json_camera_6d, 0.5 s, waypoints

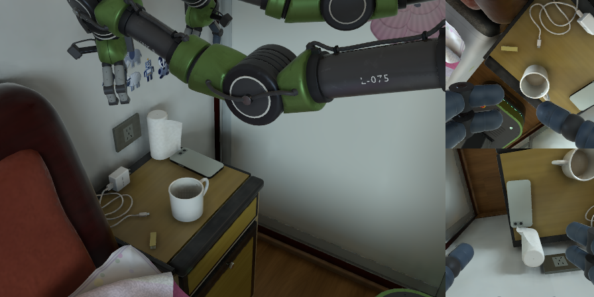R -48 -218 1157, 0 81 58, -58 47 -66, 83, tips 0 -51 145, 12 49 147, -12 49 147. L -209 -101 994, 9 89 46, -7 -45 89, 26, tips 0 22 129, 12 -21 131, -12 -21 131. Camera 827, -1 -82 -58
{"right": {"position": [-0.048, -0.218, 1.157], "rotation": [0.814, 0.339, -0.471, -0.581, 0.471, -0.664], "gripper": 0.083, "thumb": [0.000, -0.051, 0.145], "index": [0.012, 0.049, 0.147], "middle": [-0.012, 0.049, 0.147]}, "left": {"position": [-0.209, -0.101, 0.994], "rotation": [-0.994, 0.108, -0.023, -0.069, -0.451, 0.890], "gripper": 0.026, "thumb": [0.000, 0.022, 0.129], "index": [0.012, -0.021, 0.131], "middle": [-0.012, -0.021, 0.131]}}

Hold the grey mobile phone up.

{"right": {"position": [-0.047, -0.111, 1.233], "rotation": [0.814, 0.339, -0.471, -0.580, 0.472, -0.664], "gripper": 0.083, "thumb": [0.000, -0.051, 0.145], "index": [0.012, 0.049, 0.147], "middle": [-0.012, 0.050, 0.147]}, "left": {"position": [-0.208, 0.006, 1.070], "rotation": [-0.994, 0.108, -0.023, -0.069, -0.451, 0.890], "gripper": 0.026, "thumb": [0.000, 0.022, 0.130], "index": [0.012, -0.021, 0.131], "middle": [-0.012, -0.021, 0.131]}}
